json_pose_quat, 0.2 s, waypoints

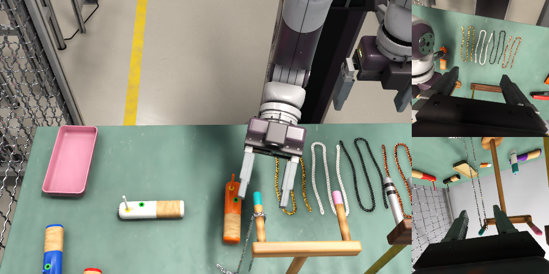R 556 -231 224, 92 -21 -34, 23 97 1, 57. L 411 -54 299, 0 0 -100, 0 100 0, 94. Camera 873 -324 838, -57 0 -82, -3 100 1
{"right": {"position": [0.556, -0.231, 0.224], "rotation": [0.570, 0.095, 0.813, -0.061], "gripper": 0.057}, "left": {"position": [0.411, -0.054, 0.299], "rotation": [0.001, 0.000, -1.000, -0.001], "gripper": 0.094}}

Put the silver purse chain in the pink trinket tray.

{"right": {"position": [0.584, -0.237, 0.224], "rotation": [0.566, 0.096, 0.816, -0.063], "gripper": 0.052}}
